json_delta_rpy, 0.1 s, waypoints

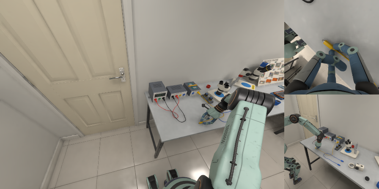R 340 -396 778, -5 42 -91, 11 -90 -43, 20, tips 0 27 98, 11 7 146, -12 7 146. Base. Camera 54 192 1498, 70 -16 -70, -22 -98 0

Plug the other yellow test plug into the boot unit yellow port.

{"arm": {"position": {"x": -0.3, "y": -0.3, "z": 0.0}, "rotation": {"roll": 0.0, "pitch": 0.0, "yaw": -0.4}, "grip": 0.12, "thumb": {"thumb_x": 0.0, "thumb_y": 0.3, "thumb_z": 1.3}, "index": {"index_x": -5.1, "index_y": -3.4, "index_z": -0.9}, "middle": {"middle_x": 4.1, "middle_y": -1.7, "middle_z": 0.3}}}
